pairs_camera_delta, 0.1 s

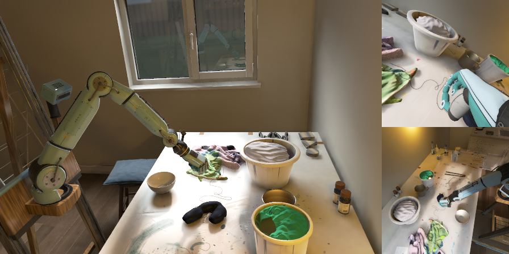R 47 220 1400, 14 84 52, 95 2 -30, 0, tips 16 40 105, 20 52 107, 6 44 68, -10 42 60, -21 40 55. Camera 868, -9 -92 -38

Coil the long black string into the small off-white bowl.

position x=-7 y=+51 z=-17 rotation rx=-7.3 ry=-5.0 rz=-1.8 thumb thumb_x=+1 thumb_y=+1 thumb_z=+0 index index_x=+0 index_y=-2 index_z=-1 middle middle_x=+0 middle_y=+0 middle_z=-1 ring ring_x=+0 ring_y=+0 ring_z=-1 little little_x=+0 little_y=+1 little_z=+0
